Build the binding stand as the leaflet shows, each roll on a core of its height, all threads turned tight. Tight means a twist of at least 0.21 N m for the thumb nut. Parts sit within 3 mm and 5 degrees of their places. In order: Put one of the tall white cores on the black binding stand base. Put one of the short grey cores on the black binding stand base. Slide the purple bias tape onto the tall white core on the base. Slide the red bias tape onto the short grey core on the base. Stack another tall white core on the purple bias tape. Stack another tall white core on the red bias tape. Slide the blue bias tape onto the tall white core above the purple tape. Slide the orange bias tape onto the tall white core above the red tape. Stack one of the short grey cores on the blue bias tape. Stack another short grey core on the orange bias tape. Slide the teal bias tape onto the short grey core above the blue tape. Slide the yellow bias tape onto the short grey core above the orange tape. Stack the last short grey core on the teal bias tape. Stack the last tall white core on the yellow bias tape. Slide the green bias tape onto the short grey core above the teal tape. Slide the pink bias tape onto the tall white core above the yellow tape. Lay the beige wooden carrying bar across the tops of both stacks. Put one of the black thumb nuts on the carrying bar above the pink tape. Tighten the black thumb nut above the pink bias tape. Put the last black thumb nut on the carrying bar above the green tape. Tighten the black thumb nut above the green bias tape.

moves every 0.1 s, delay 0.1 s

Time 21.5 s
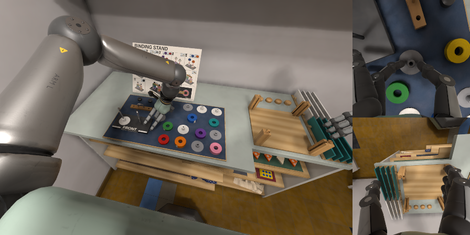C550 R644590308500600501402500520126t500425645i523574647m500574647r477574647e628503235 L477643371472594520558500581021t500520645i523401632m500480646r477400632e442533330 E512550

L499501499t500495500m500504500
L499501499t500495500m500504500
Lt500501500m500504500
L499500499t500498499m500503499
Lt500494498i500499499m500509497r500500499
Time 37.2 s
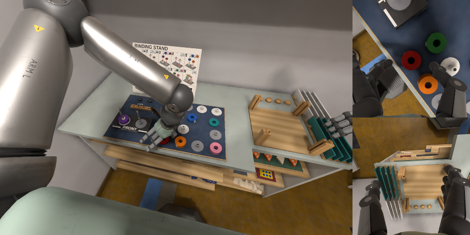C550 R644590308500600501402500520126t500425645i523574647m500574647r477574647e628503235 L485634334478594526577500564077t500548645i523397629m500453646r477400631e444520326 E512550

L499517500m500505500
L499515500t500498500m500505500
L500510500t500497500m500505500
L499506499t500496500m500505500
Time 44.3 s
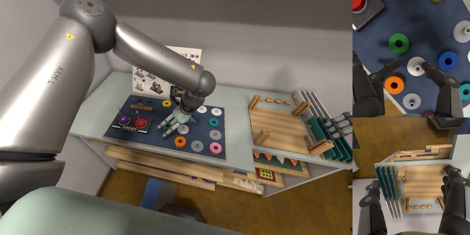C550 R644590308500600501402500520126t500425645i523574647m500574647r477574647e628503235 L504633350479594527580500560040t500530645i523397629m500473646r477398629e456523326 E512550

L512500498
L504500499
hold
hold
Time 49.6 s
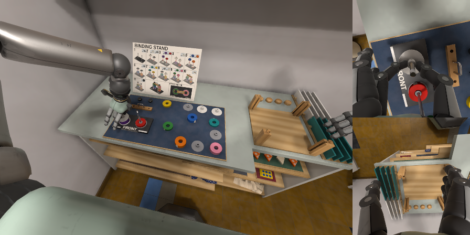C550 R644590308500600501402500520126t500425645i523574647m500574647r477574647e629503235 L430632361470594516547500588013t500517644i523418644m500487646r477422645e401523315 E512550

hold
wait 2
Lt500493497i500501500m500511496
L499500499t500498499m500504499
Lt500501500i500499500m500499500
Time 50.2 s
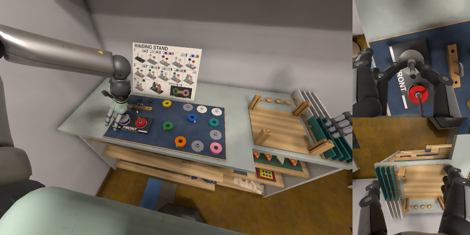C550 R644590308500600501402500520126t500425645i523574647m500574647r477574647e628503236 L430633362470594516547500588013t500517644i523420644m500486646r477422645e401524316 E512550

Li500499500
Lt500501500
L499498499t500501500m500499500
L500488499t500503500m500497500
L501476499t500508500i500493496m500492500r500492496
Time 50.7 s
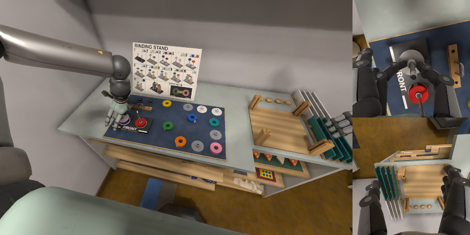C550 R644590308500600501402500520126t500425645i523574647m500574647r477574647e629503235 L430633361470594516547500588017t500519644i523418644m500485646r477422645e400524316 E512550

L504466499t500510500i500489493m500489500r500484491
L510463501i500488493r500483491
L526470505500503500500i500489492m500494500r500488492
L540480508500508501500i500490492r500490492
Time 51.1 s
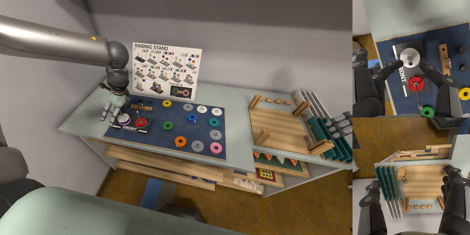C550 R644590308500600501402500520126t500425645i523574647m500574647r477574647e629503235 L432620362470594516547499588035t500527644i523409638m500475646r477409638e400518313 E512550

L549490510500511501500i500492493r500493494e541490515
L552496511500512500500e542494515
L553499511500513500500r500497498e542498514
L552500510500513500500e542501512
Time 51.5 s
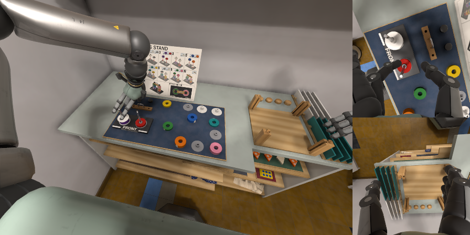C550 R644590308500600500402500520126t500425645i523574647m500574647r477574647e628503235 L452615367472594520559500581039t500529644i523399630m500472646r477399630e416514318 E512550

L551503510500513499500e541504511
L551506511500513499500i500499500e541506510
L551509511501513500500e543508508
L550511511501513500500
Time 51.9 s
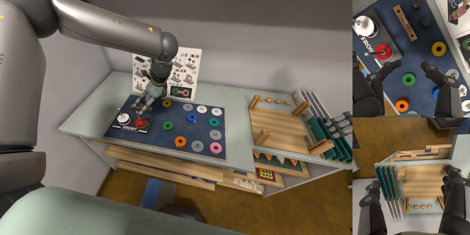C550 R644590308500600501402500520126t500425645i523574647m500574647r477574647e628503235 L476616372477594525574501567040t500529644i523398629m500472646r477397629e434515323 E512550

L551512511500514499500
L550512511500513499500
L549513510501513499500
L549513510501513500500
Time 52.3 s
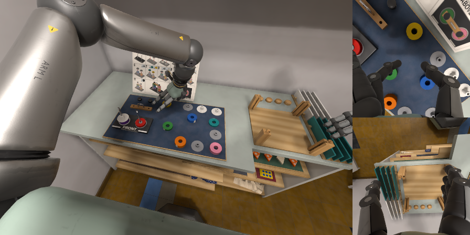C550 R644590308500600501402500520126t500425645i523574647m500574647r477574647e628503235 L499622377482594529586501551040t500529644i523397629m500472646r477397629e453520325 E512550

L550513511501513500500
L550513511501513499500
L548512510501513499500e539529494
L543511509501512499500e535534494
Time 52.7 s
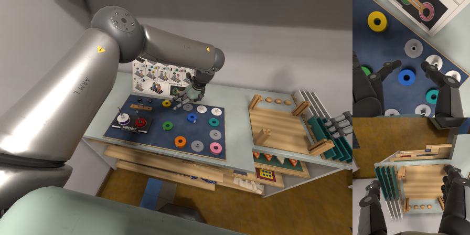C550 R644590308500600501402500520126t500425645i523574647m500574647r477574647e628503235 L524629383489594532595501531040t500529644i523397629m500472646r477397629e476532323 E512550

L532508507500509499500e530528492
L520505504500506500500e522521492
L509501501
hold
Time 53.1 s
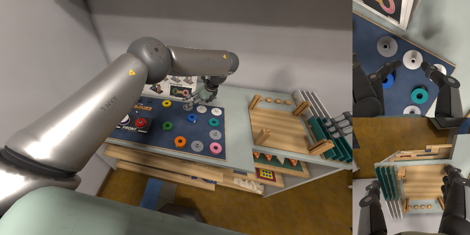C550 R644590308500600501402500520126t500425645i523574647m500574647r477574647e628503235 L537632386493594533598501519040t500529644i523397629m500472646r477397629e485541320 E512550

L498499499501500499500
hold
hold
L498505500t500499500m500501500
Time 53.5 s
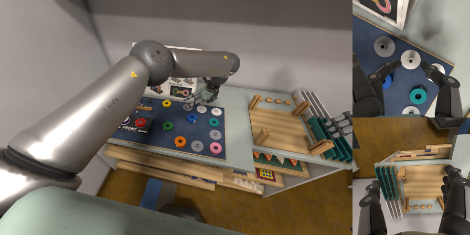C550 R644590308500600501402500520126t500425645i523574647m500574647r477574647e628503235 L538632386494594534598500519040t500529644i523397629m500472646r477397629e484541321 E512550

L498511499t500496500m500505500
L498515499
L498517499t500496500m500505500
L498514499t500496500m500505500
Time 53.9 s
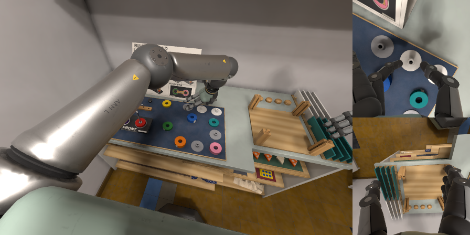C550 R644590308500600501402500520126t500425645i523574647m500574647r477574647e628503235 L537637386494594534598500519034t500527644i523397629m500475646r477397629e484543321 E512550

L499510499m500505500
L499505499t500496500m500505500e502512500
L498503498m500505500
L498502499t500496500m500505500
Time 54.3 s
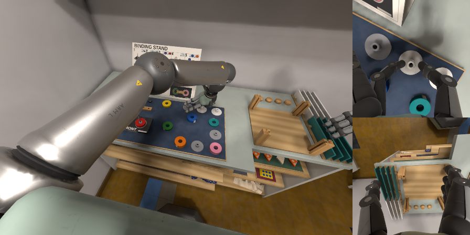C550 R644590308500600501402500520126t500425645i523574647m500574647r477574647e628503235 L538641386494594534598500519024t500523644i523397629m500481646r477397629e485548321 E512550

L498500499m500505500
Lt500496501m500505500
Lm500505500
Lt500499500m500504499
